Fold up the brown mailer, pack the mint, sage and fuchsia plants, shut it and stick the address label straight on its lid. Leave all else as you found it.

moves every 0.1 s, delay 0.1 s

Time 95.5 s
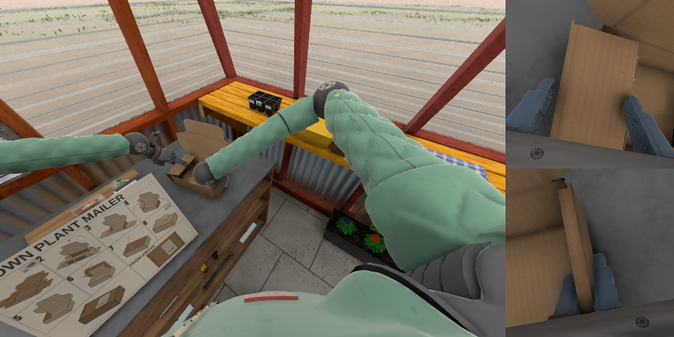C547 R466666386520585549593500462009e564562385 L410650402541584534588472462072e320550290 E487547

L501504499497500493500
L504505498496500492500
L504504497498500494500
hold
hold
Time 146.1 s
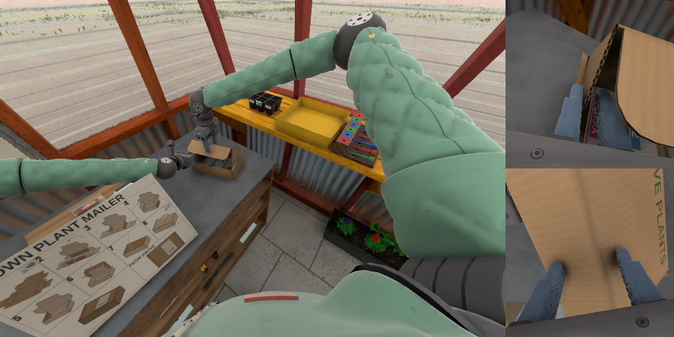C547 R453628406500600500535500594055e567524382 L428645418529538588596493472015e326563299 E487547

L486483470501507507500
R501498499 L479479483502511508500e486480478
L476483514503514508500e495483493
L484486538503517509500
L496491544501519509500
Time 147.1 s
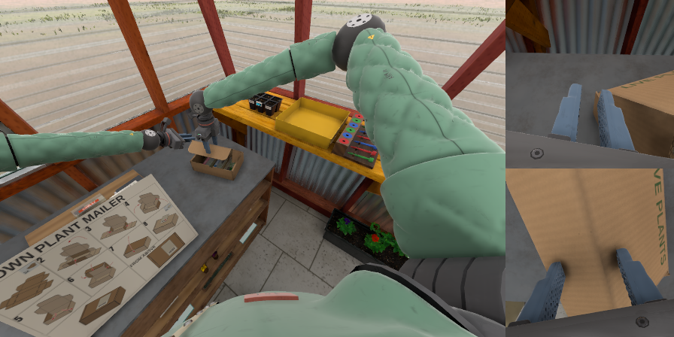C547 R453629406500600499535500594055e568524382 L425636440562548562563516424041e334554309 E487547

L538506527494521509540e546510551
L541510522493521510526
L542513517493522511500
L541516512494522513500
L541520507494522514500
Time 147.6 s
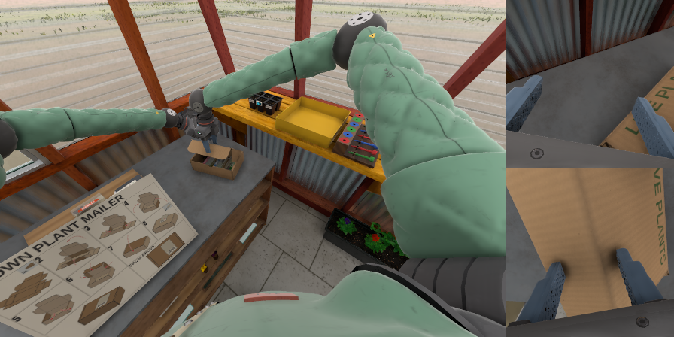C547 R453628406500600499535500594055e567523382 L445641452571565528525514404095e359553333 E487547

L539522502494523515500
L535523498494523516500
L533525494495523517500
L531526490496523517500
R501501499502499499500 L522519488497516512500
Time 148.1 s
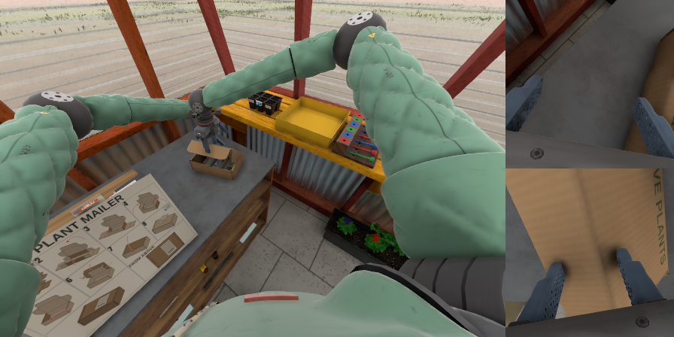C547 R452628405500600500535500594055e567523381 L462653453556583495483505402095e385554348 E487547

R502504500505498499500 L513508488499507506500
R501507500507498498500 L505502488
R501507500508498497500 L504500488
R501510503509498497500 L503500492
R503516506509499497500
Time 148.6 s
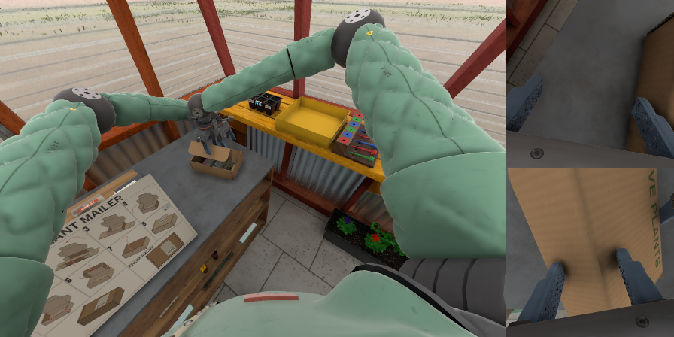C547 R453631406503599510532490594055e564521381 L470659447544588486468500405094e394553352 E487547

R503519506507499497500e483508502
R503519505506500498500 L501499498
R502513503504500498500
hold
R501501500
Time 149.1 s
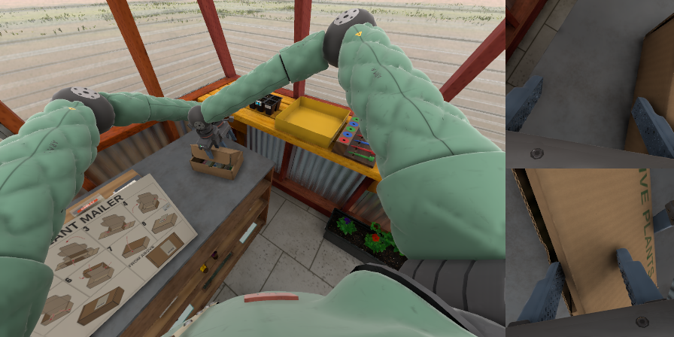C547 R454639409506598519531480593056e560522382 L470659446544588485468500405094e394553352 E487547

R501500500501500500500
hold
R501504498506500498500
R500509495513501496500
R498512493516501495500e473507501
R498512492516500494500e476518503
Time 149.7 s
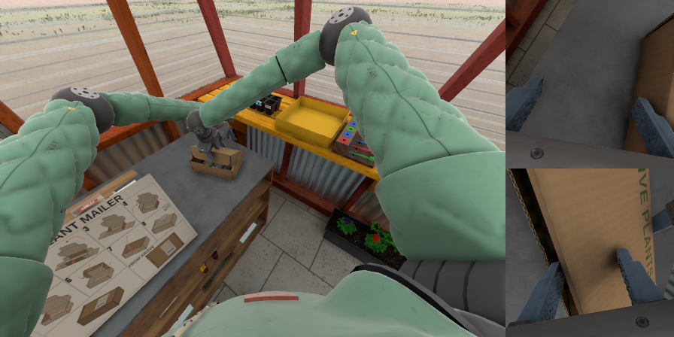C547 R453642408510595531530468590056e553521381 L470659446544588485468500405094e393553352 E487547

R498510493506500498500e493525505
R499506495491500503500e510524505
R500505496481500506500e522526505
R501506497478500507500
R500509497477501508500
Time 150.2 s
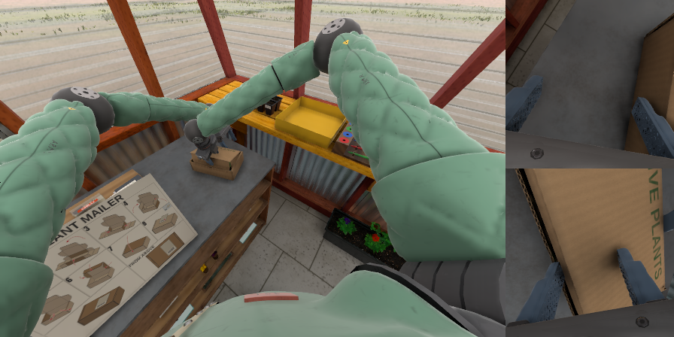C547 R452645405508597524530475592057e559529383 L470659446544588485468500405095e393553352 E487547

R500511498476501508500
R500511498481500507500
R501510499489500504500
R500507499494500502500
R500503499
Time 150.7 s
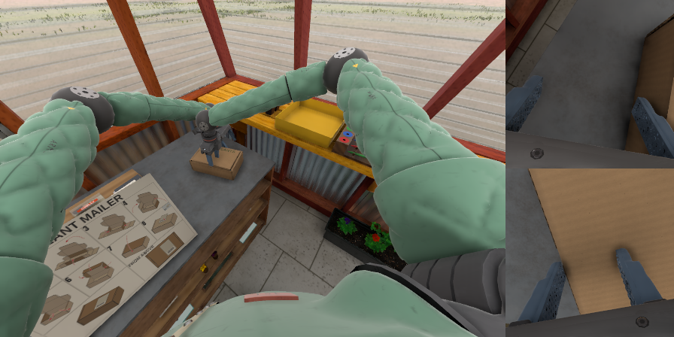C547 R452649404498600494531506595054e566542384 L470659446544588485468500405095e393553352 E487547

hold
hold
R501482500501503500500e497494500 L497489507500500500460
R502465501502507499500e499483499 L493480514500500500460
R503461504504514498500e499478498 L489473513500500500460
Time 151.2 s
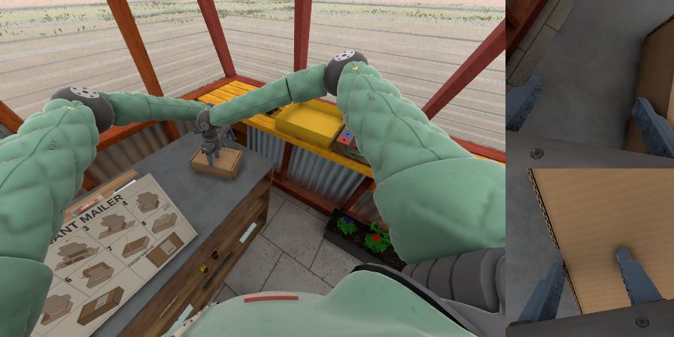C547 R452648404497600492533508594055e568541384 L469658447544588485468500405091e394553352 E487547

R504473505505520497475e496482498 L484473505499499499460
R503480506504524497500 L472471493495493496474
R502486505502525498500 L462472479490487492500
R502491505501525499500 L457476468487484490500e454500478
R502493505501525500500 L458482461486483489500
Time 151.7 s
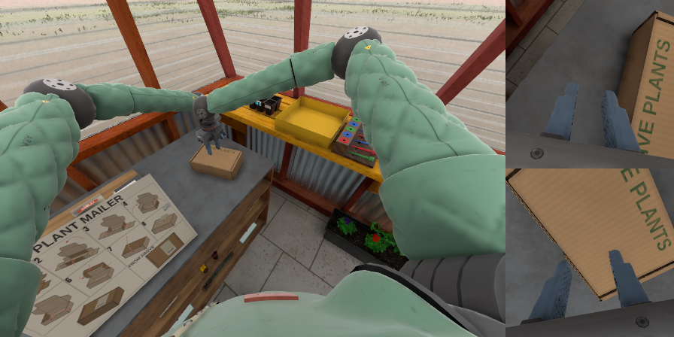C547 R454634408500600500568500573030e568529382 L455643446553583483481493402026e377546344 E487547

R503493505500526500500e496499500 L460485458486482489500
R503493504500526500500 L461487457487482489500
R504494504500525500500 L462488456486483489500
R504495504500524500500 L463490456486483489500
R504493505500526500500e494502501 L461490456486483489500
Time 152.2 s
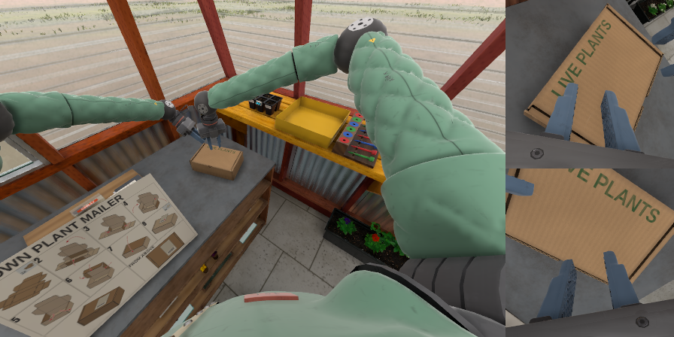C547 R456632410500600500593500538030e570526382 L436636427572568485506472404026e352544328 E487547

R504493504500526500500e495498500 L462490456486483489500
R504493505500525500500e494498500 L462491457486483489500
R504494505500525500500 L464491458486483489500
R505494505500526500500 L462491457485482489500
R504494504501524500500 L462492457486483489500e471508450
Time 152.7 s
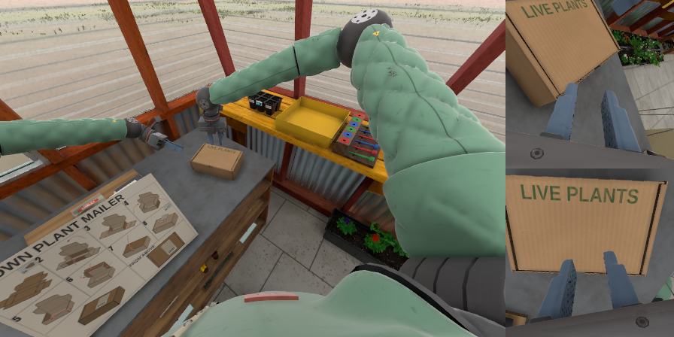C547 R458629414500600500599500485030e570521381 L413631402588547497529442423026e322547293 E487547

R503495503501514500500 L462492458487483489500
R502497501500505500500 L462492458486483489500
L462493459486484490500
L461493459486484490500
L461494459487483489500
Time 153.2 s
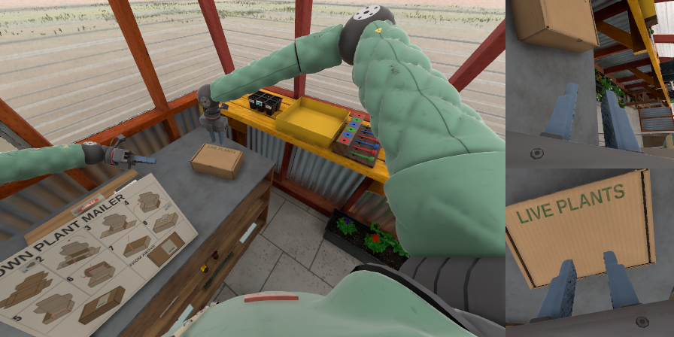C547 R459627416500600500595500468030e571521382 L394628382593533515536421449026e310549266 E487547

L460495459487483489500e489514440
L459497459486483489500e492513439
L460498460487484490500e496509444
L458502459487483490500e499507445
L460507461487484490500e501505452
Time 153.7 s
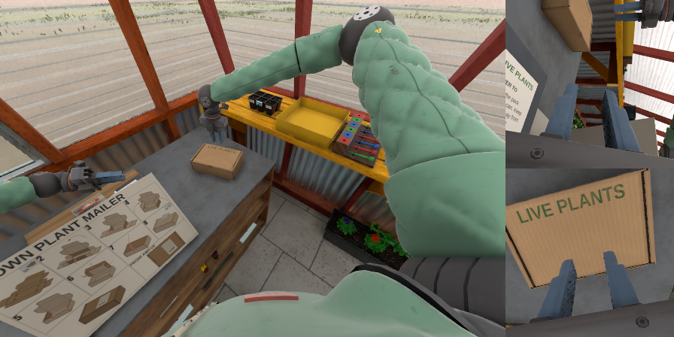C547 R459627416500600500595500468030e571521382 L371627361590521538529406483026e304554229 E487547

L461517464486483489500
L467525471488484490500
L482518484493491494500
L494506494497497498500
hold
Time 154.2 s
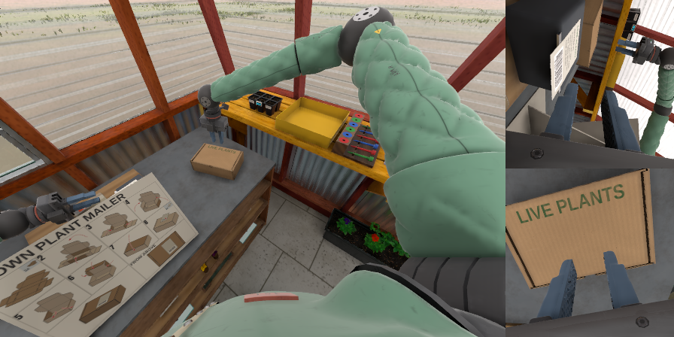C546 R459627417500600500595500468030e571521383 L353636345580517558514401510026e306557207 E487547

hold
hold
hold
R502498498 L502498499
R503498499 L503498499
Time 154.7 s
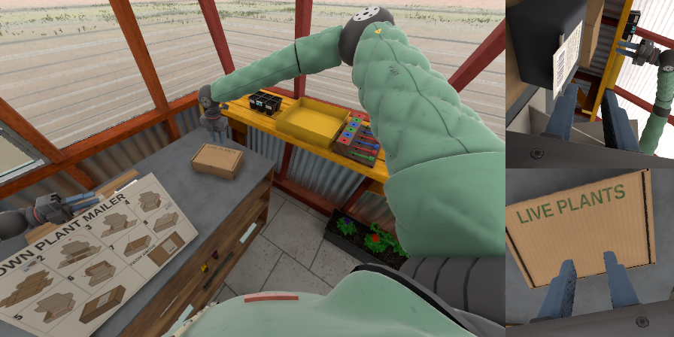C546 R459628416500600500595500468030e571521382 L353636345580517558514401510026e306557207 E487547

hold
hold
hold
L505516501
L509532504500501500494
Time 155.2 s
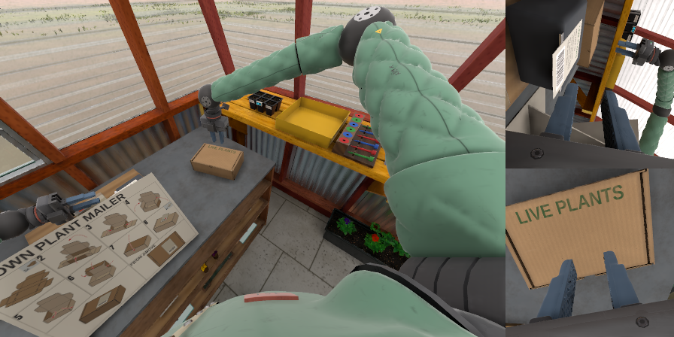C546 R459627416500600500595500468030e571521382 L353636345580517558514401510026e305557209 E487547

L512528507
L515516510
L518506511
L519501510
L511499505
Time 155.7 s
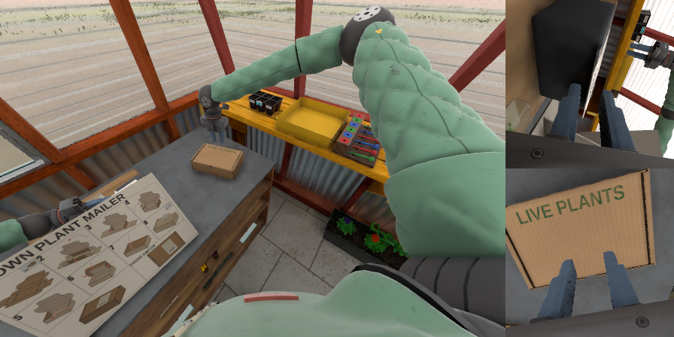C547 R459628416500600500595500468030e571521382 L360648349581517557514401510020e305559219 E487547

L504499501
hold
R501499499 L501498500500500500492
hold
L501498499
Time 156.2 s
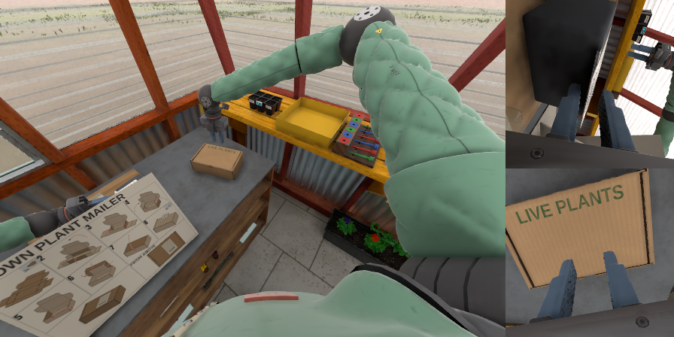C547 R459627416500600500595500468030e571521382 L362648351581517557514401510020e304559221 E487547

hold
L501498499500500501488
hold
L501500499
hold
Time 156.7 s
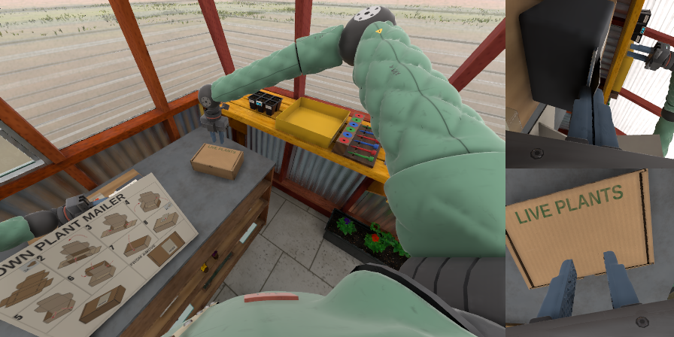C546 R459627416500600500595500468030e571521382 L362648351581517557514401510000e304559221 E487547

hold
hold
L501495499
L501490499
L501486499
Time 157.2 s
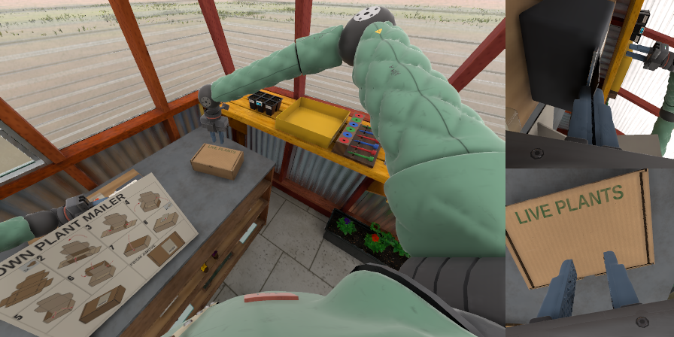C547 R459628416500600500595500468030e571521382 L362647351581516557513401510000e304559221 E487547

L502483499
L501471500
L503462502501499500500
L517465511504494499500
L531474522507489497500
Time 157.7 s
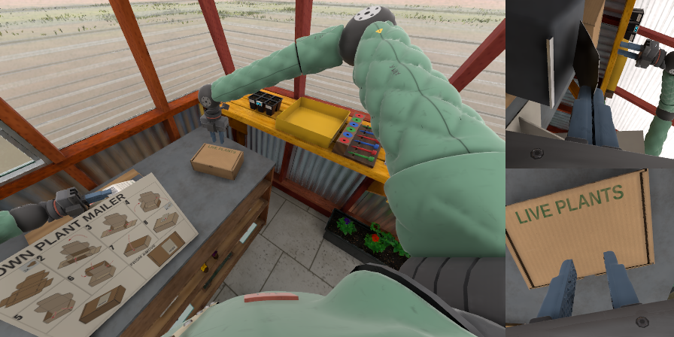C547 R459627416500600500595500468030e571521382 L363633352579517559514401509000e305557213 E487547

L538481530508488496500
L539486533508487496500
L539490533508487497500
L539491533507488497500
L539492534506490497500e502518546
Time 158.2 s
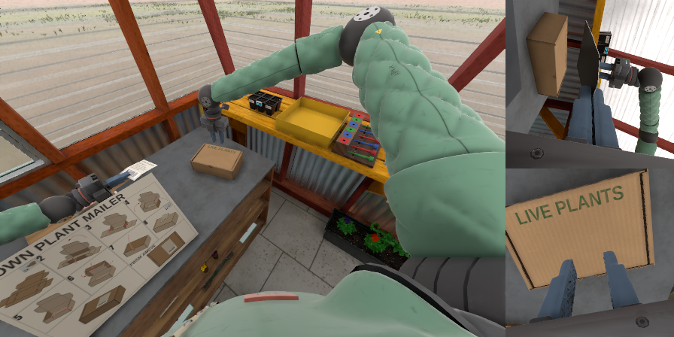C547 R459628416500600500595500468030e571521382 L383625369565502576507400497000e304562227 E487547

L538494534504491497500e505520550
L539496534502493498500
L540499534499495499500
L542501533497497499500
L543502531496499499500e512517550
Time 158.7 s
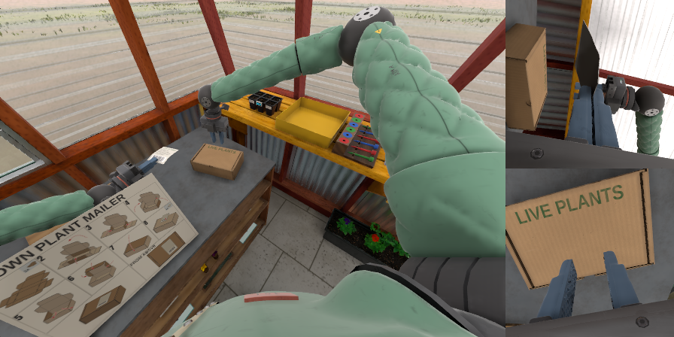C547 R459628416500600500595500468030e571521382 L404624388555498584503400495000e308572251 E487547

L543505527495501500500e513512549
L546506525493503500500e516510551
L548509522493503500500e518509551
L549511519493503501500e520507551
L549513514494504501500e521505549
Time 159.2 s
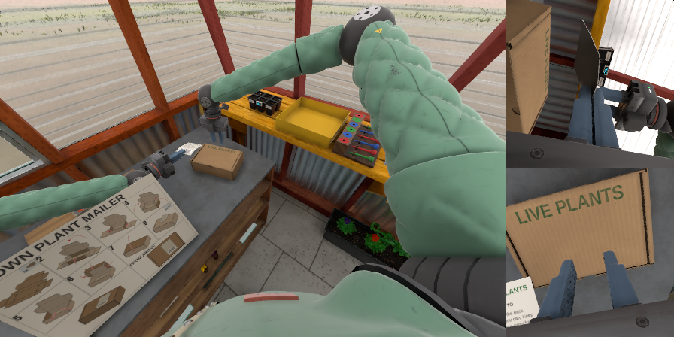C547 R459628416500600500595500468030e571521382 L428629401558506581503400506000e316576275 E487547

L550513511495504501500
L551515507496502501500
L547515503498501500500
L530509500499501500500
L511503499
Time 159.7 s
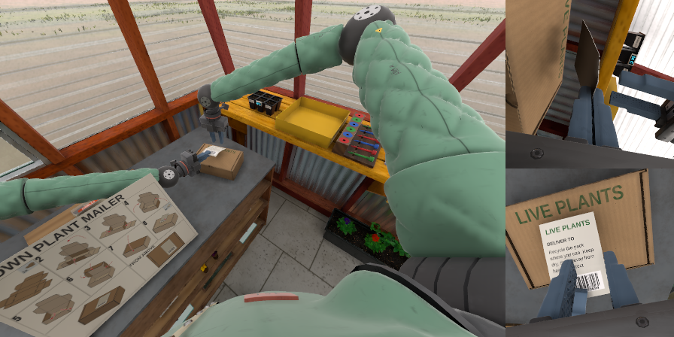C547 R459628415500600500595500468030e570520381 L453637405562513578504401513000e326578295 E487547

hold
hold
R503514507 L502506499499499500500
R506530515e491526506 L504515500498499501500
R507537517e488531507 L505519500498499501500
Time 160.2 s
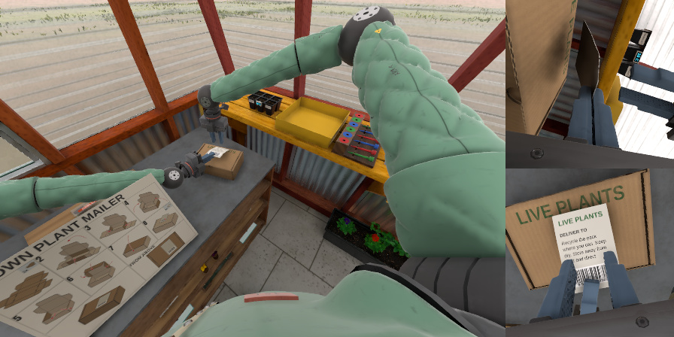C547 R459630417500600500595500468030e570522382 L454638406561513578504401514000e327579296 E487547

R506535516500499500500e489530506 L504517500498499501500
R504531509e489528505 L503512499498500501500
R502526503e489525504 L502506498498500501500
R501517500e490520503
R501509499e492514502 L502499498500500500510
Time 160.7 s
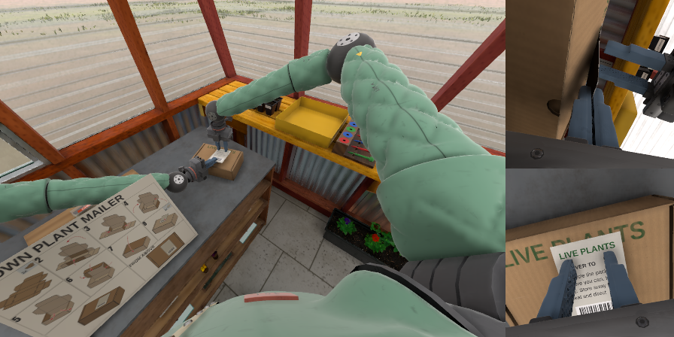C547 R461649423501600500595499469030e566535384 L455647405560518578506402518000e329581297 E487547

R501505499 L502498499500500500509
R502505499
R502505499 L502497499
R502505499 L502497499
L501496499
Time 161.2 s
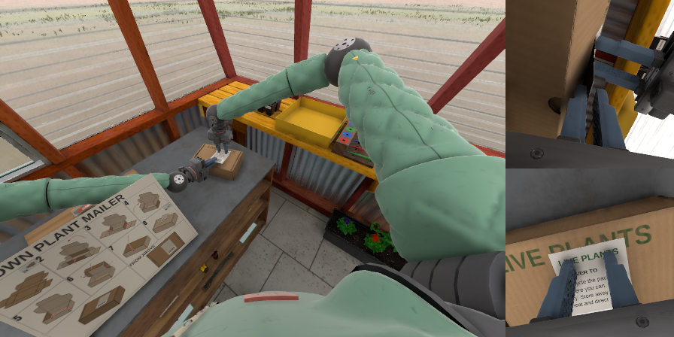C547 R461651424500600500595500469030e566535385 L455647406560518578506402518008e329581298 E487547

L500496499
L497497495
L494497490
L492497487
L489495487e493498489
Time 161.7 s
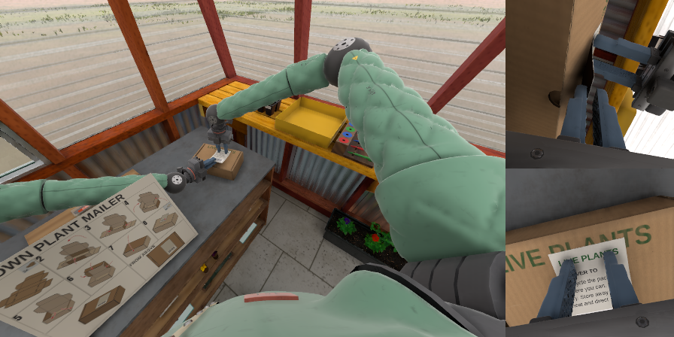C547 R461651424500600500595500469030e566535385 L452646403560518578506402518008e326580295 E487547

L480489491500499500500
L470481497500497501500
L464478499500496501500
L463477499500496500540
L458475500500495500540
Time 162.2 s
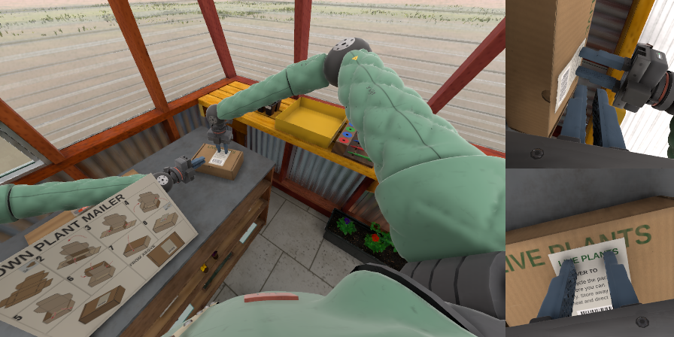C547 R461651424500600500595500469030e566535385 L440640400557518580506402518008e320574286 E487547

L457474499500495500540e487484474
L473483499500497500533e492490484
L492492500
L502498500
hold
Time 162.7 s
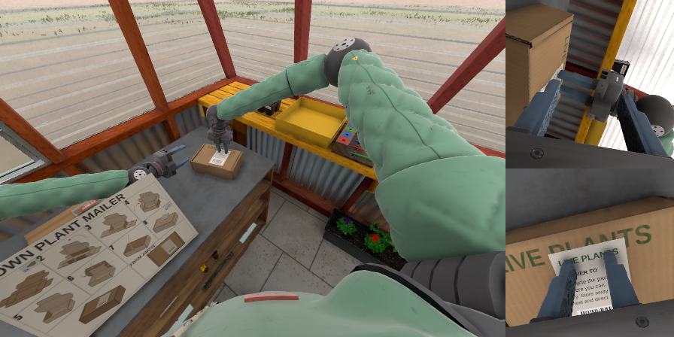C547 R461651424500600501595500469030e566535385 L424630401552518583504402519060e314567274 E487547

hold
hold
R502500499
R501496498
R499492491
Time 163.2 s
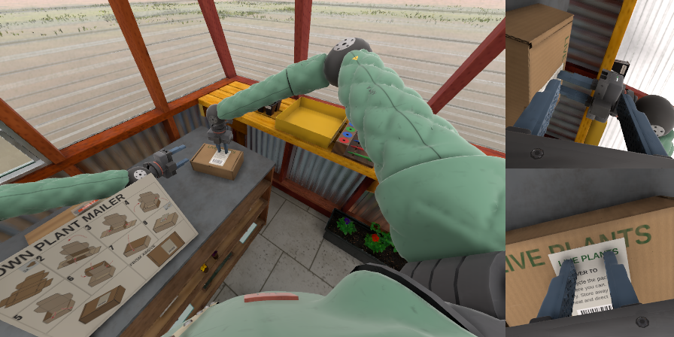C547 R461651424500600500595500469030e567535385 L424631400552518583504402519060e314567273 E487547

R496490482
R495495477e493499500
R495502480e490504501
R497506488e489510502
R500507496e491512502
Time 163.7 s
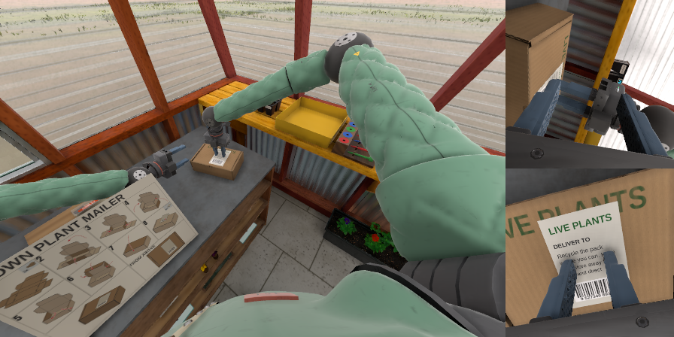C547 R458650415500600500595500469030e565533385 L424630400552518583504402519060e314567273 E487547

R502506499
R502504500
R502505500
hold
hold
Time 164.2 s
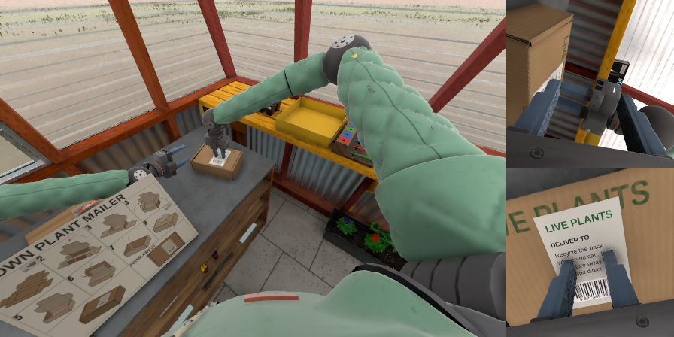C547 R458651415500600500595500469030e565534385 L424631401552518583504402519060e314567274 E487547

R502504500
R502499500
R501494498
R499491491
R497490483
R495495478e490498500
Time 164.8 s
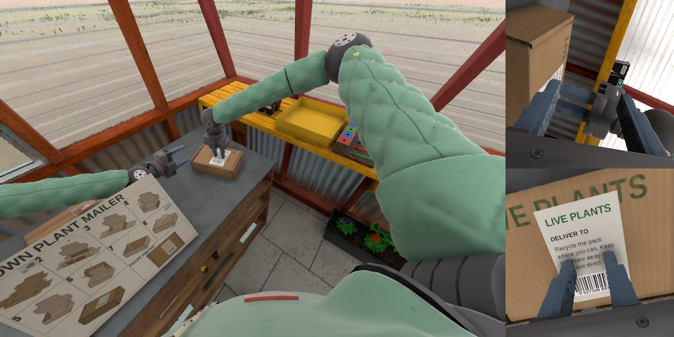C547 R458649412500600500595500469030e566533384 L424631400552518583504402519060e314567273 E487547

R494502478
R497506486
R499506495
R501506500
R502505499
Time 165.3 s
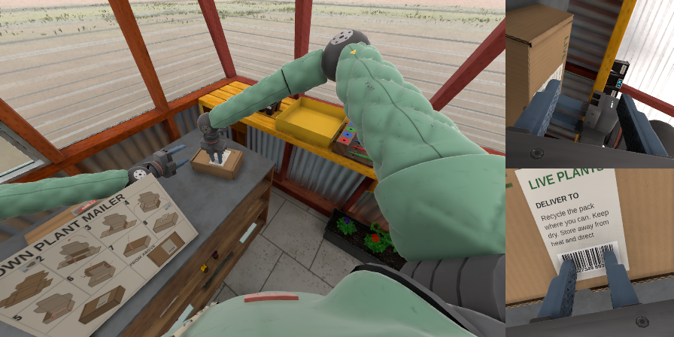C547 R455651406500600500595500469030e563532384 L424630400552518583504402519060e314567273 E487547

R502503499
hold
hold
R502495499 L497492500500500500530
R502485499500500500540 L493486499
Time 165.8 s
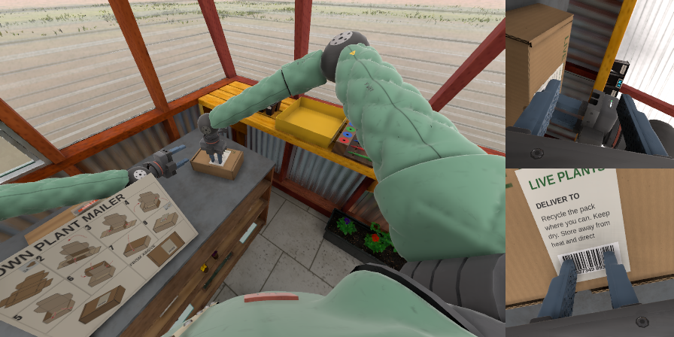C547 R455651406500600500595500469030e563532385 L424630400552518583504402519060e314567274 E487547

R504470497500500500540e505488498 L488481497
R508460494500500500540e507482497 L485480495
R509455493500500500540e510481496 L484479495
R509457493500500500524e511482495 L484479496
R508458495e510483495 L484480496
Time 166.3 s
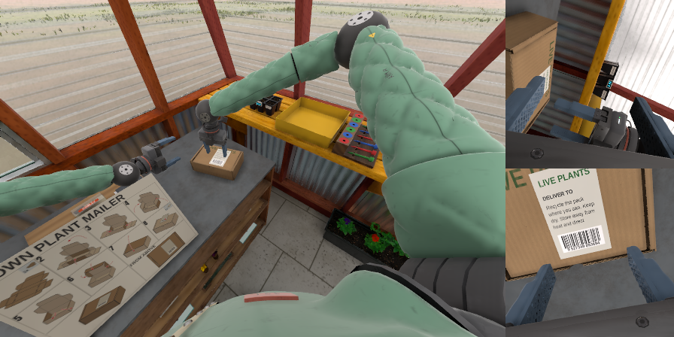C547 R458632404500600501595500469090e570520382 L414620399552518583504402519090e310562264 E487547

R508460496e509484495 L485482497
R505475497e503493498 L492488498
Re497502501 L498495499
hold
hold
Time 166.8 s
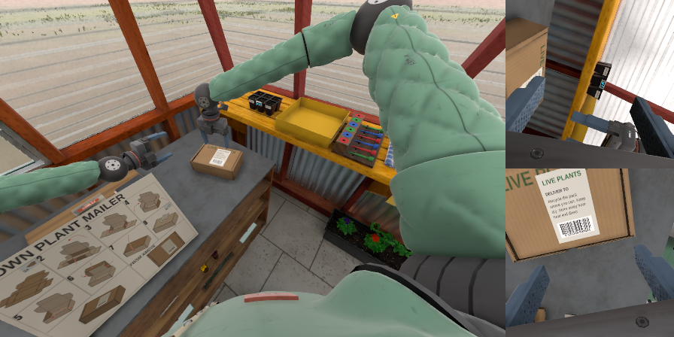C547 R460621403500600500595500469090e574514380 L410616399552518583504402519090e308561259 E487547

hold
R502498498
L503497498
hold
hold
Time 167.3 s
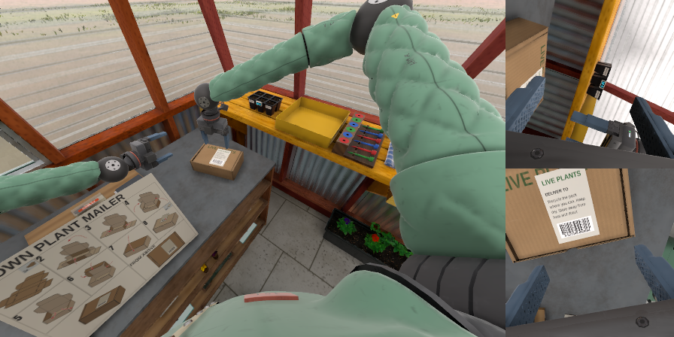C547 R460621403500600500595500469090e574514380 L410616398552518583504402519090e308560259 E487547

hold
L502498499
hold
hold
hold
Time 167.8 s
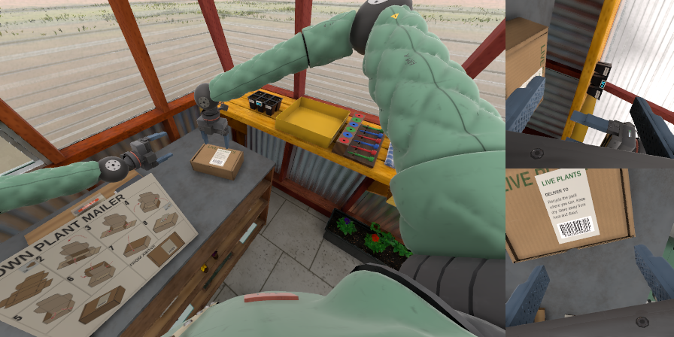C547 R460621402500600500595500469090e574514380 L410616398552518583504402519090e308560259 E487547

hold
hold
hold
hold
hold
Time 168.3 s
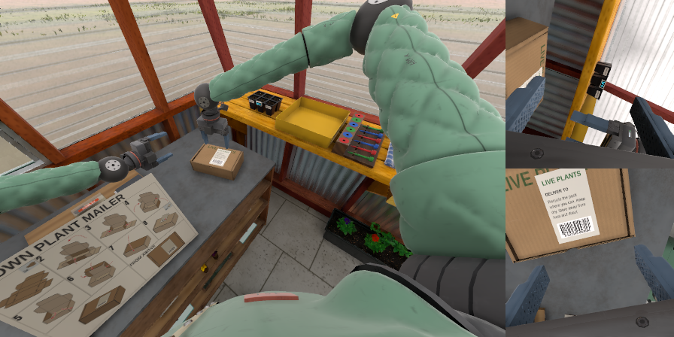C547 R460621403500600500595500469090e574514380 L410616398552518583504402519090e308560259 E487547

done
